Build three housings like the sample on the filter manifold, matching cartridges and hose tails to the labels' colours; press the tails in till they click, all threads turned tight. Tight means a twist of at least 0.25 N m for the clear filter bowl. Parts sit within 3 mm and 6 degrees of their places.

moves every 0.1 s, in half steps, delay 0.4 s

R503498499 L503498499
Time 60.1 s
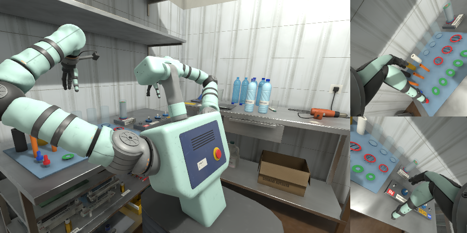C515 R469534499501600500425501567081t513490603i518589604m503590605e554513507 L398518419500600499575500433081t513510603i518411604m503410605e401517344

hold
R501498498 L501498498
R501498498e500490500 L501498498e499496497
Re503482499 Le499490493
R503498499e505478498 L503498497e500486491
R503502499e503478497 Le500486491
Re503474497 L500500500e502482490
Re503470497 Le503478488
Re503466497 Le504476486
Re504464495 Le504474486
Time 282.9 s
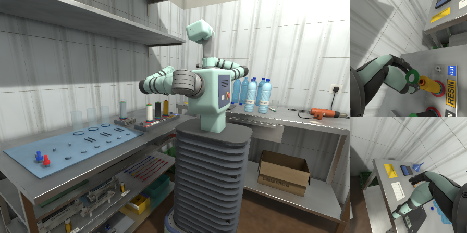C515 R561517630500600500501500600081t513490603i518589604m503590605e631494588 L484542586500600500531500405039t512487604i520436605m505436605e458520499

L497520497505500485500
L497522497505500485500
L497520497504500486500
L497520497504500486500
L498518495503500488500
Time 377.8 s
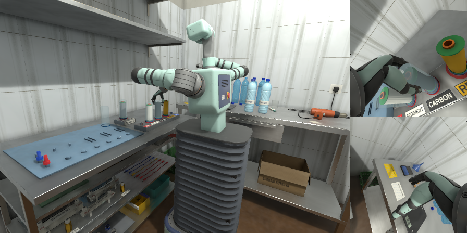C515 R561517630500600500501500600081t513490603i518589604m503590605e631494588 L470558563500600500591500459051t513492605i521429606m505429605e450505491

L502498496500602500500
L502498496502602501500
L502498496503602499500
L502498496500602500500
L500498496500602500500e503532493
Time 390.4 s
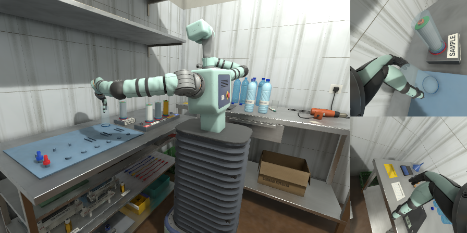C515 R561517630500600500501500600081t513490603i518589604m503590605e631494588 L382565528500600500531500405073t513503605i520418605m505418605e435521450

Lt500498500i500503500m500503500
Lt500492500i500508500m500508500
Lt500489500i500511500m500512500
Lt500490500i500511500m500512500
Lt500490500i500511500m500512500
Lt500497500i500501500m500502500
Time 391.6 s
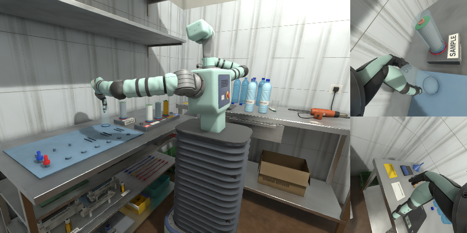C515 R561517630500600500501500600081t513490603i518589604m503590605e631494588 L382565528500600500531500405051t513493605i520430606m505429606e435521450

Lt502469493
L503494497
L503478499
L504456500
L514434504
L526418511
L535406515e498450499
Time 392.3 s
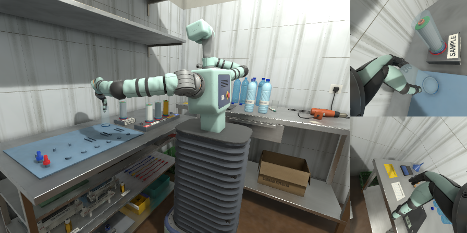C515 R561517630500600500501500600081t513490603i518589604m503590605e631494588 L382563528500600500531499405050t513492605i520430605m505429605e435520450

L539398520e501444503
L541396520e503444508
L541400520501498498500e503448512
L545412522e505454513
L551426527
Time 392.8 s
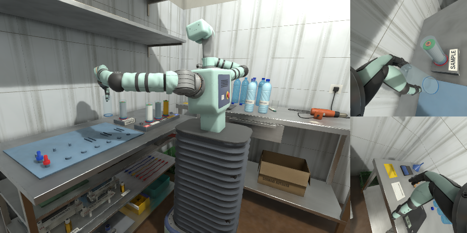C515 R561517630500600500502500600081t513490603i518589604m503590605e631493587 L389541532500600500532500405050t513492605i520430605m505429605e435508449

L565448535
L580474542502498501500
L591488547
L596496549500498500500
L596496551
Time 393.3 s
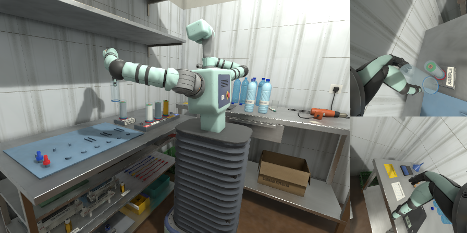C515 R561517630500600500501500600081t513490603i518589604m503590605e631494588 L403521540500600500533500405050t513492605i520430605m505429605e436496452

L596498551501498498500
L597498552
L596498551500498500500
L596496549500498500500
L596496549501498498500
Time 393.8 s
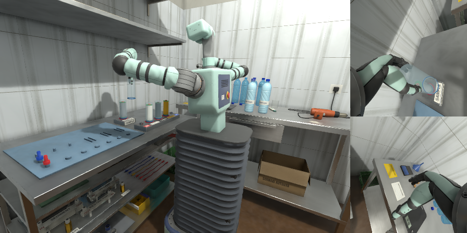C515 R561517630500600500501500600081t513490603i518589604m503590605e631494588 L428520554500600500535500406050t513492605i520430605m505429605e438492460

L596498551501498498500
L596498551500498500500
L596498549502498501500
L595498548502498501500
L589500546501498498500
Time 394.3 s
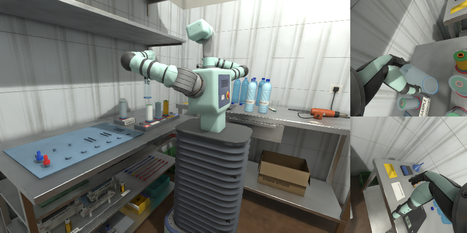C515 R561517630500600500501500600081t513490603i518589604m503590605e631493588 L455520569500600499537499407050t513492605i520430605m505429605e445486476

L581504540501498498500
L556512527
L531516514
L514510504
hold
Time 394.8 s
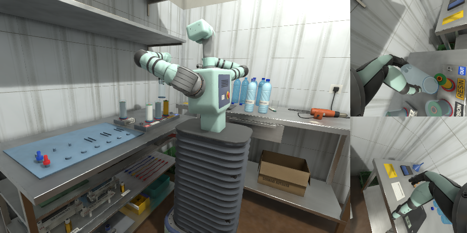C515 R561518630500600500501500600081t513490603i518589604m503590605e631493588 L479521583500600499539499408050t513492605i520430605m505429605e458482493

hold
hold
L502510496
L500526496
L500538496
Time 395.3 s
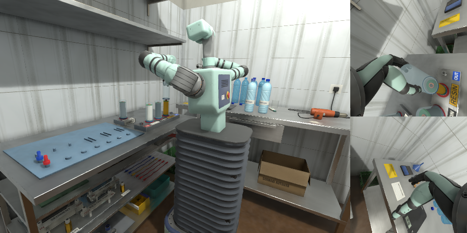C515 R561517630500600500501500600081t513490603i518589604m503590605e631493588 L483524586500600500539500408050t513492605i520430605m505429605e460483496

L499544497
L501550498
L502558496e499524508
L502560496e498526505
L500560496e497536507
